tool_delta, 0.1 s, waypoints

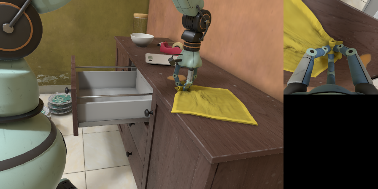R 197 324 780, 1 100 2, -9 -2 100, 5, tips 0 -7 146, 9 8 146, -10 7 146. Camera 1115, 4 43 90, 100 -9 0

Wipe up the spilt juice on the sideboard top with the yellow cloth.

R503562503501502500530t500529479i467478469m534479469
